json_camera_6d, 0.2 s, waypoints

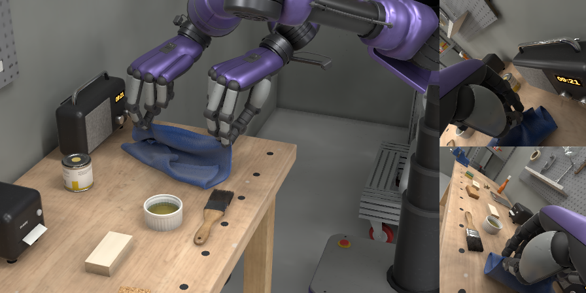R 21 -26 1802, -29 93 23, -72 -5 -70, 0, tips 30 76 214, 42 99 219, 9 92 216, -18 75 98, -39 74 89. L -196 -70 1894, -16 93 34, 73 -12 67, 0, tips 29 -75 215, 42 -96 219, 10 -92 217, -18 -75 98, -39 -74 89. Camera 940, 0 -88 -48
{"right": {"position": [0.021, -0.026, 1.802], "rotation": [0.636, 0.363, -0.681, -0.716, -0.052, -0.696], "gripper": 0.000, "thumb": [0.030, 0.076, 0.214], "index": [0.042, 0.099, 0.219], "middle": [0.009, 0.092, 0.216], "ring": [-0.018, 0.075, 0.098], "little": [-0.039, 0.074, 0.089]}, "left": {"position": [-0.196, -0.070, 1.894], "rotation": [-0.663, -0.359, 0.657, 0.730, -0.121, 0.672], "gripper": 0.000, "thumb": [0.029, -0.075, 0.215], "index": [0.042, -0.096, 0.219], "middle": [0.010, -0.092, 0.217], "ring": [-0.018, -0.075, 0.098], "little": [-0.039, -0.074, 0.089]}}

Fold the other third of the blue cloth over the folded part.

{"right": {"position": [0.019, -0.022, 1.798], "rotation": [0.663, 0.363, -0.654, -0.687, -0.051, -0.725], "gripper": 0.000, "thumb": [0.031, 0.110, 0.198], "index": [0.037, 0.077, 0.210], "middle": [0.010, 0.079, 0.209], "ring": [-0.017, 0.075, 0.097], "little": [-0.038, 0.073, 0.089]}, "left": {"position": [-0.202, -0.069, 1.894], "rotation": [-0.664, -0.359, 0.656, 0.730, -0.121, 0.672], "gripper": 0.000, "thumb": [0.032, -0.110, 0.198], "index": [0.037, -0.076, 0.210], "middle": [0.009, -0.076, 0.208], "ring": [-0.018, -0.075, 0.097], "little": [-0.038, -0.074, 0.089]}}
